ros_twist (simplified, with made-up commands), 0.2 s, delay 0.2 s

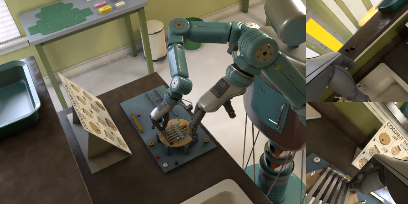R 546 -177 102, 4 0 -100, 99 -17 4, 0, tips 14 37 125, 17 51 125, 6 45 62. L 564 240 525, 0 0 -100, -100 0 0, 96, tips 15 12 123, 21 -106 124, 4 -106 125. Base. Camera 876 701 1137, -25 -69 -68, -89 44 -13

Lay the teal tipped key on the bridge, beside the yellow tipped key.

right_twist: {linear: {x: 0.000, y: 0.000, z: 0.000}, angular: {x: 0.00, y: 0.00, z: 0.00}}
right_gripper: {position: 0.009}
right_thumb: {thumb_x: 0.000, thumb_y: -0.005, thumb_z: -0.001}
right_index: {index_x: -0.003, index_y: 0.033, index_z: -0.008}
right_middle: {middle_x: 0.000, middle_y: 0.004, middle_z: 0.027}
left_twist: {linear: {x: 0.000, y: 0.000, z: 0.000}, angular: {x: 0.00, y: 0.00, z: 0.00}}
left_gripper: {position: 0.096}
left_thumb: {thumb_x: 0.000, thumb_y: 0.000, thumb_z: 0.000}
left_index: {index_x: 0.000, index_y: 0.000, index_z: 0.000}
left_middle: {middle_x: 0.000, middle_y: 0.000, middle_z: 0.000}
cmd_vel: {linear: {x: 0.000, y: 0.000}, angular: {z: 0.00}}
